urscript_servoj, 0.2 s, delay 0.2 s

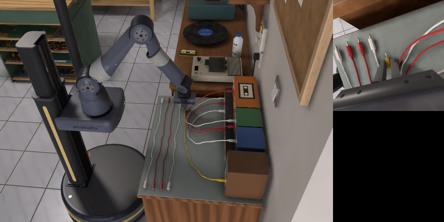R joints -8 52 92 30 37 -107, 495 126 15, -1 30 -95, 100 1 0, 14. Torso joints 476. Base. Camera 614 -1123 1154, -13 72 -68, 99 13 -5
servoj([-0.1323, 0.9061, 1.6141, 0.5225, 0.6530, -1.8695])
rq_move(224)
set_torso([0.476])
set_base([0.000, 0.000, 0.0000])

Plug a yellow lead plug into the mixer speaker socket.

servoj([-0.1278, 0.8865, 1.6195, 0.5141, 0.6625, -1.8502])
rq_move(255)
